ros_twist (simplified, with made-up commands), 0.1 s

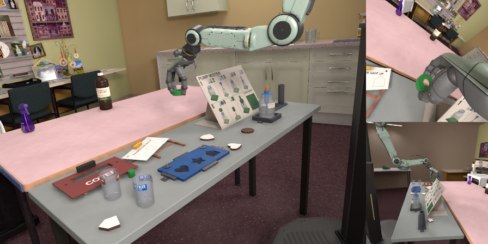R 599 -306 207, 0 0 -100, 67 -74 0, 51, tips 20 20 149, 31 90 150, 8 90 150, -13 52 67. Base. Camera 480 940 458, 9 -95 -31, -99 -6 -9

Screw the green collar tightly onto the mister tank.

twist: {linear: {x: 0.000, y: 0.000, z: 0.000}, angular: {x: 0.00, y: 0.00, z: 0.00}}
gripper: {position: 0.036}
thumb: {thumb_x: 0.000, thumb_y: 0.000, thumb_z: 0.000}
index: {index_x: 0.000, index_y: 0.000, index_z: 0.000}
middle: {middle_x: 0.000, middle_y: 0.000, middle_z: 0.000}
ring: {ring_x: 0.000, ring_y: 0.000, ring_z: 0.000}
cmd_vel: {linear: {x: 0.000, y: 0.000}, angular: {z: 0.00}}
